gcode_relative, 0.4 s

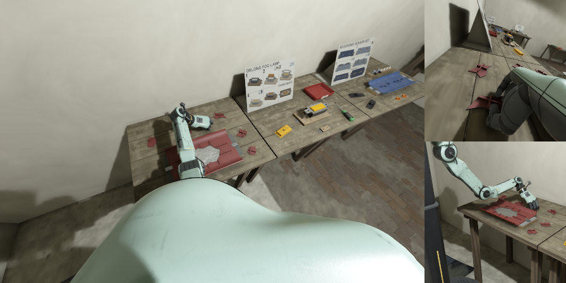R 723 -156 3, 30 -15 -94, -28 -96 6, 10, tips 22 35 128, 24 77 130, 8 52 89, -14 49 80. Camera 97 -21 781, 52 -16 -84, -30 -96 0

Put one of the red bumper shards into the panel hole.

G91 G1 X0.1 Y0.1 Z1.0 A0.0 B0.0 C0.0 S1.6
M100 (thumb) -0.1 3.1 0.0
M100 (index) 0.1 -6.9 0.1
